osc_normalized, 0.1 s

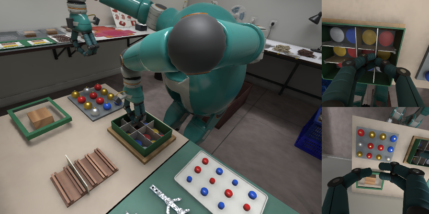R 444 -193 239, 0 0 -100, -41 91 0, 13, tips 0 -15 130, 12 15 130, -12 15 130. L 361 55 55, 0 6 -100, 23 -97 -6, 0, tips 0 7 144, 12 -7 146, -12 -7 146. Base. Camera 601 502 478, -52 -63 -58, -81 58 10

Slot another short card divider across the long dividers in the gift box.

[0.000, 0.000, 0.000, 0.000, 0.000, 0.000, 0.80, 0.000, 0.000, 0.000, 0.000, 0.000, 0.000, 0.000, 0.000, 0.000, 0.000, 0.002, -0.017, 0.000, 0.000, 0.000, 1.00, 0.000, 0.000, 0.000, 0.000, 0.000, 0.000, 0.000, 0.000, 0.000, 0.000, 0.000, 0.000]
